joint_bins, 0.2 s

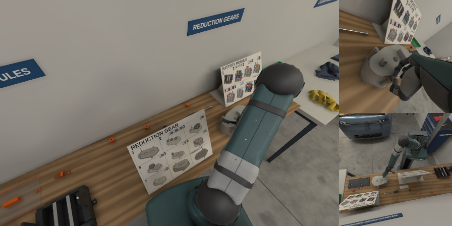R joints 51 44 118 -20 0, 405 -397 75, 1 -2 -100, 64 -77 2, 0, tips 15 36 106, 21 55 108, 7 44 72. Torso joints 765. Base. Head -17 50. Camera 13 150 853, 62 -19 -76, -29 -96 0

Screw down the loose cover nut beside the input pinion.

128 128 128 128 128 0 129 127 129 127 128 129 128 128 128 128 128 128 128 128 128
